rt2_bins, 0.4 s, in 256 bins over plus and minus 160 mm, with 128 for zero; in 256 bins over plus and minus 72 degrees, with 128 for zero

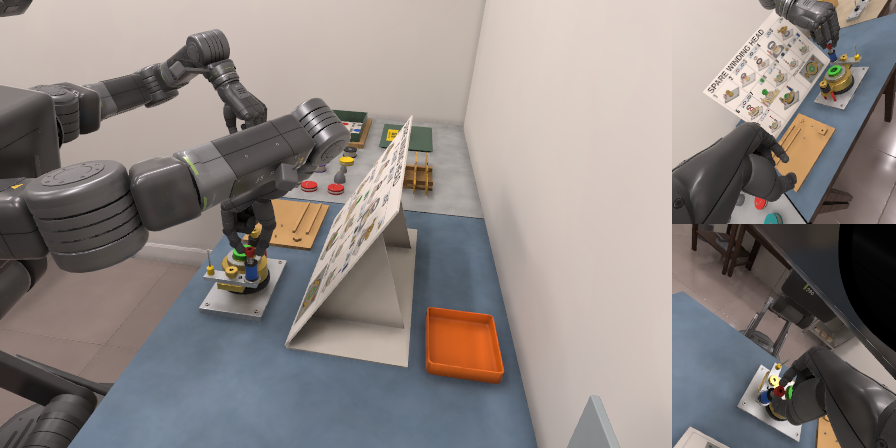R 500 -82 130, 0 0 -100, -98 17 0, 6, tips 15 31 124, 15 62 126, 7 43 74, -10 40 66, -22 39 60. L 435 274 162, 0 1 -100, -81 58 0, 7, tips 15 -31 124, 15 -63 125, 7 -43 74, -10 -40 66, -21 -39 59. Base. Camera 619 -703 533, 2 87 -50, 100 -1 3

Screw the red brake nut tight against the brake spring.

0 128 129 127 128 128 128 238 128 128 128 128 128 128 128 128 128 128 128 128 128 128 128 128 128 128 128 128 128 236 128 128 128 128 128 128 128 128 128 128 128 128 128 128 128 128 128 128
